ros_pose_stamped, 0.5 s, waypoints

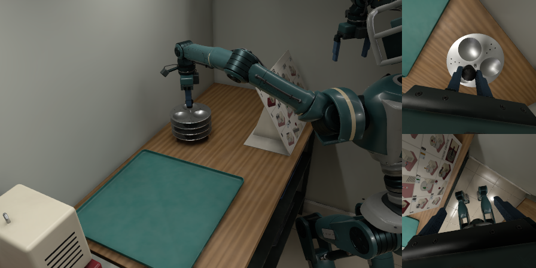R 352 -17 326, 0 0 -100, 0 -100 0, 110. L 469 585 177, 0 0 -100, 98 -22 0, 30. Base. Camera -716 774 809, 82 -16 -55, -22 -97 -5
right_pose: {position: {x: 0.3522, y: -0.0166, z: 0.3261}, orientation: {x: -1.000, y: 0.000, z: 0.000, w: 0.000}}
right_gripper: {position: 0.1100}
left_pose: {position: {x: 0.4691, y: 0.5846, z: 0.1771}, orientation: {x: -0.781, y: -0.624, z: 0.001, w: 0.002}}
left_gripper: {position: 0.0302}
base: {forward: 0.0000, left: 0.0000, turn_left: 0.000}

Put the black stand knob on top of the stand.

right_pose: {position: {x: 0.3520, y: -0.0164, z: 0.3262}, orientation: {x: -1.000, y: 0.000, z: 0.000, w: 0.001}}
left_pose: {position: {x: 0.4885, y: 0.5782, z: 0.1636}, orientation: {x: -0.765, y: -0.645, z: 0.000, w: 0.001}}
left_gripper: {position: 0.0000}
base: {forward: -0.0001, left: 0.0000, turn_left: 0.000}
